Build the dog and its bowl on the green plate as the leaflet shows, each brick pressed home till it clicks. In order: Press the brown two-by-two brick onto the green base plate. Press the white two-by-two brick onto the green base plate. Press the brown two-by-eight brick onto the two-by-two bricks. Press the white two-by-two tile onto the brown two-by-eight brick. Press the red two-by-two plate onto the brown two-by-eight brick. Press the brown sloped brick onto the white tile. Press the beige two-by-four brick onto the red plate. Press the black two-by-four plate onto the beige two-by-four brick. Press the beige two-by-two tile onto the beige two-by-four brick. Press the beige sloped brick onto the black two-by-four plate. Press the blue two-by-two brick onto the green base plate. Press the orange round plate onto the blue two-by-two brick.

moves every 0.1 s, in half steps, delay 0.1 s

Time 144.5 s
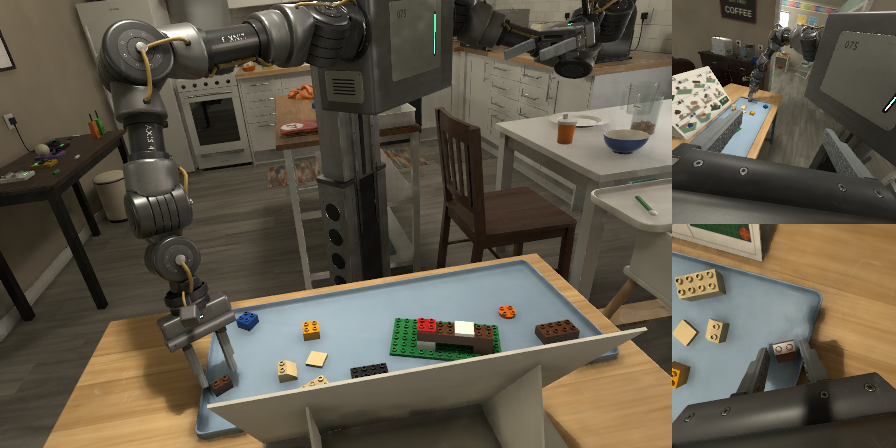C527 R437635377519595475420500440042e420511424 L598533491406522475475506597110e667547566

R500508503
R500502503
hold
hold
R500500500500500500480
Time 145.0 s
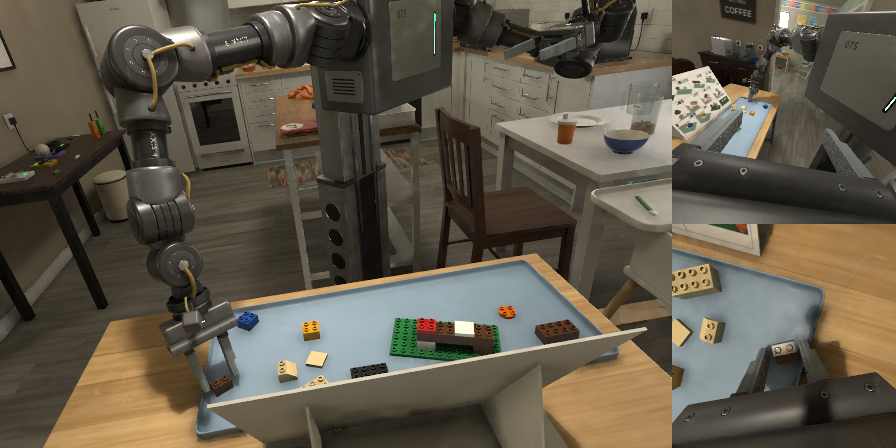C527 R437636377519595475420500440042e422513422 L598533491406522475475506597110e667547566

hold
hold
hold
hold
hold
R503468500500498500500
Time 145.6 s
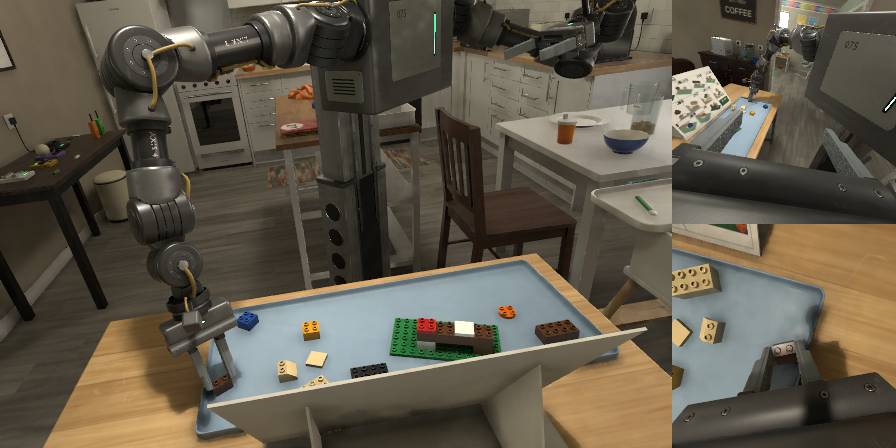C527 R437636377519595475420500440030e422513422 L598533491406522475475506597110e667547566

R510438501500496500500
R537420505500490503500
R569426509500486503500
R596448510500482503500
R613474509501482504500
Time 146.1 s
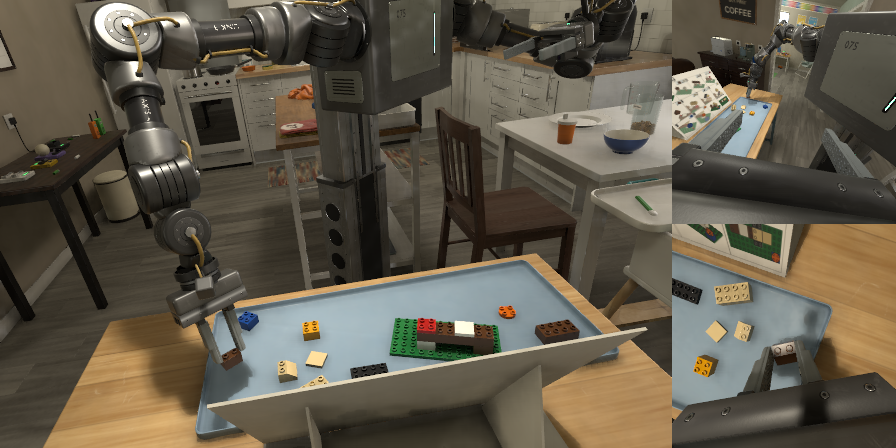C527 R446621379519595475424498435030e416505429 L598533491406522475475506597110e667547566

R619490509501480504500
R619494509501480504500
R619494512500480503500
R619494515500480503500
R620492513500480503500
